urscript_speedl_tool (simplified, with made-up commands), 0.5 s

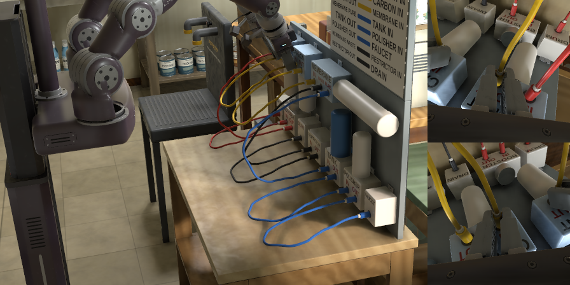R 181 620 1937, 31 88 36, -21 -30 93, 12. L 158 620 2030, 46 87 -19, -21 31 93, 12. Base. Camera 903, -3 40 91, 100 6 0

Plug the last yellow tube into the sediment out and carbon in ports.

right: speedl(in_tool([0.002, 0.001, -0.001, 0.00, 0.00, 0.00]), a=5)
right: rq_move(181)
left: speedl(in_tool([0.001, 0.000, -0.001, 0.00, 0.00, 0.00]), a=5)
left: rq_move(195)
set_base([-0.001, 0.000, 0.000])
